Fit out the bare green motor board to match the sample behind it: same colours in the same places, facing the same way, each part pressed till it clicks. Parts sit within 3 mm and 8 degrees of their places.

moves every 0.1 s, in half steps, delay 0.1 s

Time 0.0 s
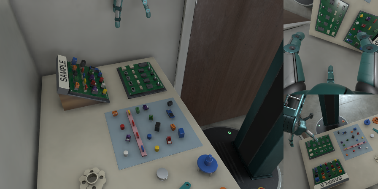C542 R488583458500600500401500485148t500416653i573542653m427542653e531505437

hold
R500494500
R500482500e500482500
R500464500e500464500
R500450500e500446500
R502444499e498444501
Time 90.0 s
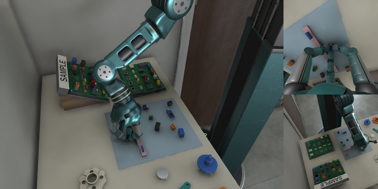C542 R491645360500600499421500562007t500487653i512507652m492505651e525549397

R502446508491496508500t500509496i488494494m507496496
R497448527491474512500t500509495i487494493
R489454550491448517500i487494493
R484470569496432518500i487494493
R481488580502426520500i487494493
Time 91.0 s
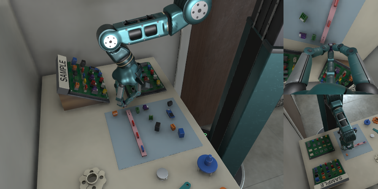C542 R486633393482598491406480471007t500488652i512507652m492504651e542557411

R511502616524434502500i487494493
R520500615524438498500i487494493m507497497
R528500613524440493500i487494493m507497497
R536500611521440488500t500510496i486494493m506497497
R542500610518440483500i486494492m507497496
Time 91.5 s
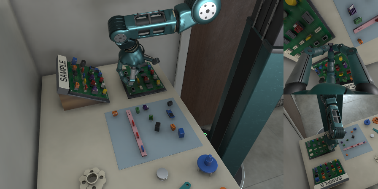C542 R491633422488599500436492424007t500488652i512507653m492504652e551559416

R549502603511440480500i486494492m506497496
R552504595506442478500i486494492m506497496
R544514574501452481500t500510495i486494493m506497497
R530526549498466485500i486494492m506497497
R516526523497482490500i486494492m506497497
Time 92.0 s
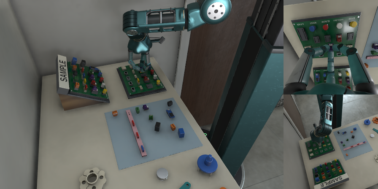C542 R503636443504600500474501404007t500488653i512507653m492505651e559560418

R505514509i486494492m506497497
R500504500i486495492m506497497
R500502500503500501500i486495492m506498497
Ri486495492m506498497
Ri485495492m506498497
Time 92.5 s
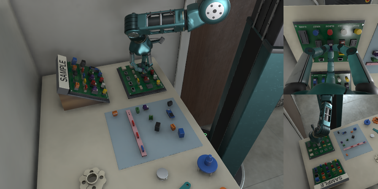C542 R504638444506600500477502403007t500488653i512507652m492505652e558560418

Ri485495492m506498497
R498506501499500498500i485495492m506498497
R497512502496500498500i485495492m506498497
R497514502i485495492m506498497
R498512501i485495492m506498497
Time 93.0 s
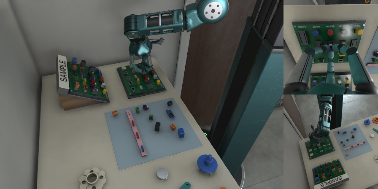C542 R503639444507600499477501403007t500488653i512507652m492505652e557560418

R500510500i485495492m506498497
R500508500500498500500i485495492m506498497
R502506499i485495492m506498497
Ri485495492m507498497
Ri485495492m507497497
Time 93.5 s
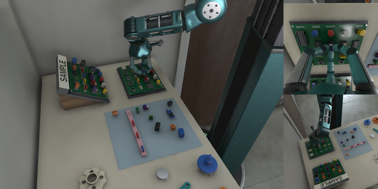C542 R503641444507600499477501403007t500488653i512507652m492505652e556560418

R500500500i485495492m507497497
Ri485495492m507497496
R500502500i485495492m507497496
Ri485495492m507497496
R500502500i485495492m506498496
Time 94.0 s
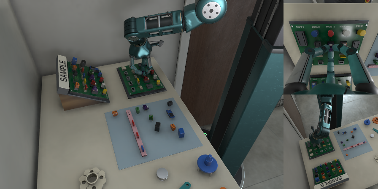C542 R503642444507600499477501403007t500488653i512507652m492504652e556560418

Ri485495492m507498496
Ri485495492m507497497
Ri485495492m507497497
Rt500508495i487496493m506498497
Rt500504498i494498497m502499498
Rt500499500i501500500m500500499
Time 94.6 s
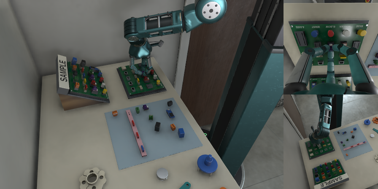C542 R503642444507600499477501403007t500488652i512507652m492504652e556560418

Rm499501500
Rt500498500i502501500m498501500
Rt500498500i502501500m498501500
Rt500495500i504502500m495503500
Rt500496500m495503501
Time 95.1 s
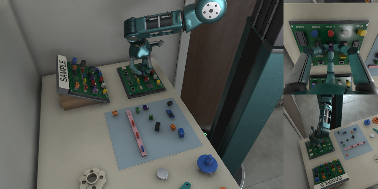C542 R503642444507600499477501403013t500484653i515508653m490506651e556560418

Ri501501500m495503501
hold
hold
R503492501
R504484500t500502500i498499500m501499500
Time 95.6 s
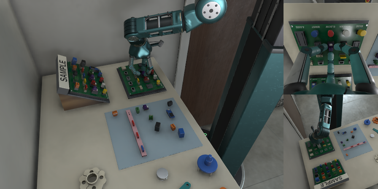C542 R503642444507600499477501403021t500481653i516509653m484509652e556560418

R504480500t500506500i495497500m504498500
R503480501
R500486500501500502500t500506500i495497500m504498500
R502494499500500504500t500506500i495497500m504497500
R503500501501500506500t500506500i495497500m504498500
